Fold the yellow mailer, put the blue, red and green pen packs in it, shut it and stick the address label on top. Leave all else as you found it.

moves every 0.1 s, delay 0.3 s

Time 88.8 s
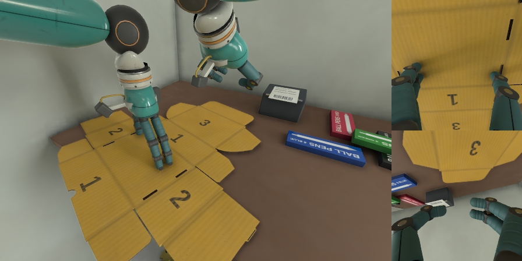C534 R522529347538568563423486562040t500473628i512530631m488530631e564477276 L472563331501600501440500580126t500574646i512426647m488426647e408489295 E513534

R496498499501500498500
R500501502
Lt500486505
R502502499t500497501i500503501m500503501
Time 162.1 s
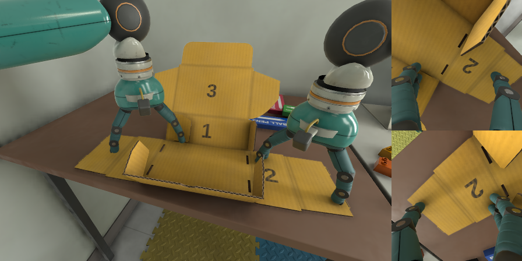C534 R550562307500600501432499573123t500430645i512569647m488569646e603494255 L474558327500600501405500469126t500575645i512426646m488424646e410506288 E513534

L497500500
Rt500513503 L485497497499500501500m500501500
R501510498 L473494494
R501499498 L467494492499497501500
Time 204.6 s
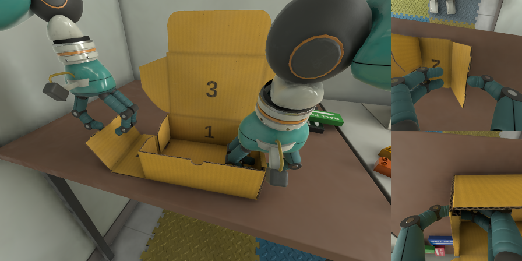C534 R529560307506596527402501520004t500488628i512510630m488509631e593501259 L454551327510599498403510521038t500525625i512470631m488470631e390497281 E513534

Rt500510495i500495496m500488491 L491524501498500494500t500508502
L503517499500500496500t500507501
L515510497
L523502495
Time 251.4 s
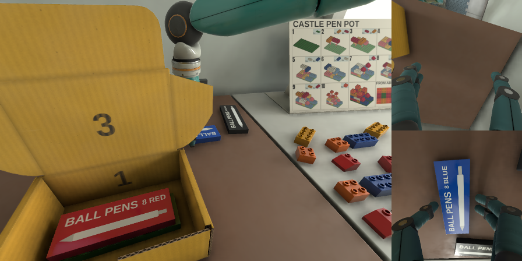C534 R496562342500600500481500598069t500456645i512542646m488542647e561484311 L400530275500600500408500462126t500576645i512426647m488426647e375484205 E478534

Rt500504500i500496500m500496500
Rt500505500i500495500m500495500
R500500500t500505500
Rt500505500i500495500m500495500
Rt500505500i500495500m500495500
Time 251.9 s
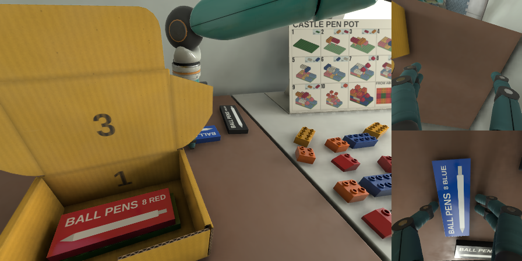C534 R496563342500600501481499598069t500456645i512542646m488542646e561485311 L400530275500600500408500462126t500576645i512426647m488426647e375484205 E478534

Rt500505500i500495500m500495500
Rt500505500i500495500m500495500
Rt500505500i500495500m500495500
Rt500499500i500500501m500495500
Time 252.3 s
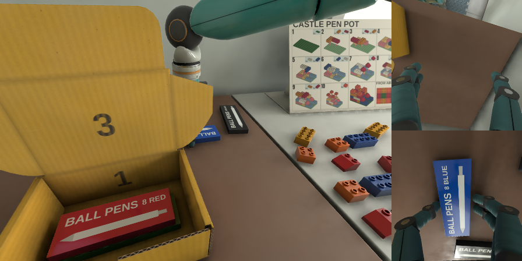C534 R496562342500600501481499598058t500462645i512537646m488538646e561485311 L400530275500600500408500462126t500576645i512426647m488426647e375484205 E478534

Rt500499500i500501500m500495500
Rt500504499i500498500m500498500
Rt500510498i500495499m500497499
Rt500513498i500492499m500495499
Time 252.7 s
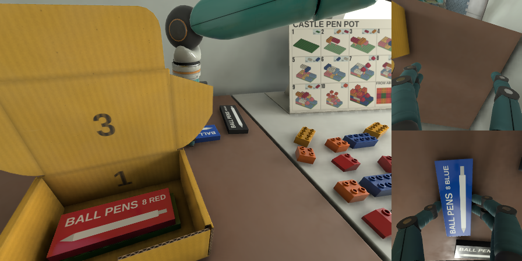C534 R496562342500600501481499598053t500464646i512534647m488534647e561485311 L400530275500600500408500462126t500576645i512426647m488426647e375484205 E478534

Rm500494499
Ri500491499m500492499
hold
hold
R500478500e505485503
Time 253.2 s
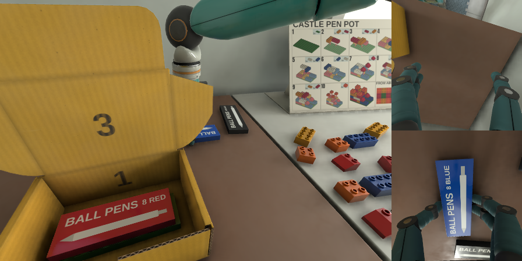C534 R496562342500600501481499598050t500467645i512534646m488534646e561485311 L400530275500600500408500462126t500576645i512426647m488426647e375484205 E478534

R502456499500501500500e509473505
R507449497e515471504
R514459491e522477502
R528475484499502500500e535484499
R541488477
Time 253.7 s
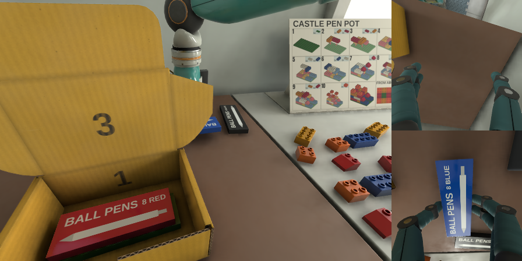C535 R496553342500600501481499598050t500466645i512533647m488534646e563479312 L400530275500600500408500462126t500576645i512426647m488426647e375483205 E478534

R548493473499503500500
R548495472499503500500
R547495473499503500500
R544495472
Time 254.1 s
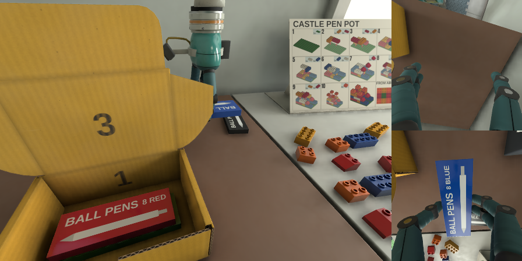C534 R508541335499600501483499599050t500466645i512533647m488534646e578471312 L400530275500600500408500462126t500576645i512426647m488426647e375483205 E478534

R526496467499500500500
R505498460500497500500
R488499455500495499500e493499504
R479499453499494499500
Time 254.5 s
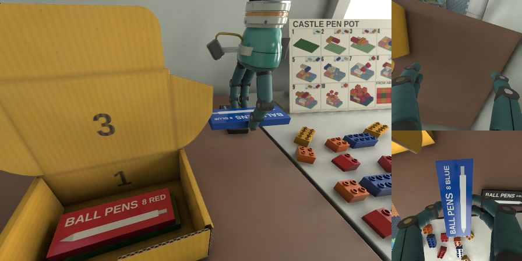C534 R528538323499600501487499599050t500466645i512533647m488534646e599467305 L400530275500600500408500462126t500576645i512426647m488426647e375484205 E478534

R475500452499493500500
R474500453500493500500
R468500460500495500500
R462500469500496500500
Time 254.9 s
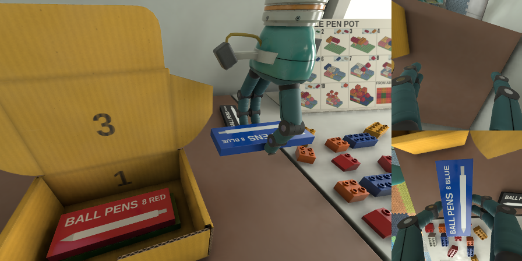C534 R525538304499600501481499598050t500466645i512533647m488534646e599466305 L400530275500600500408500462126t500576645i512426647m488426647e375484205 E478534

R454500479
R448499487499499500500e441506508
R446499490499499500500e441503503
R446500490
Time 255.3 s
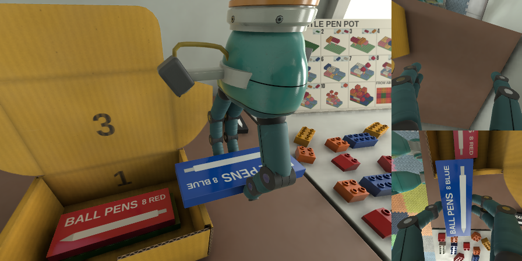C534 R511538286499600501473499596050t500466645i512533647m488534646e581472311 L400530275500600500408500462126t500576645i512426647m488426647e375483205 E478534

R447500489500499500500
R450502491
R468510499501499501500
R487521507
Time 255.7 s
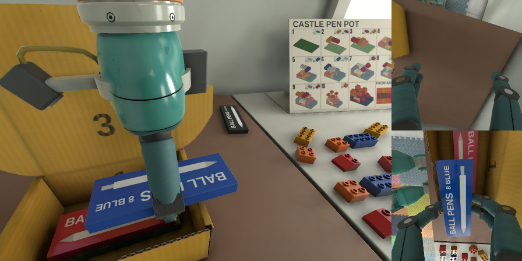C534 R488538281500600500471500596050t500466645i512533647m488534646e556475313 L400530275500600500408500462126t500576645i512426647m488426647e375484205 E478534

R497529510
R498532509
R499526505
R500517501
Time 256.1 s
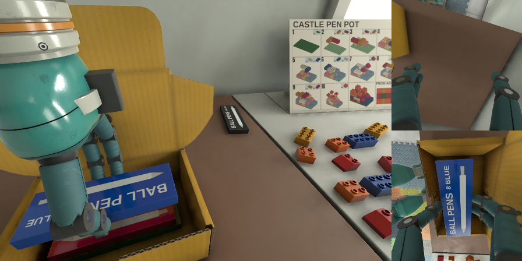C534 R474542280500600500470500595050t500466645i512533647m488534646e542478310 L400530275500600500408500462126t500576645i512426647m488426647e375484206 E478534

R500508500
hold
R500500500
hold
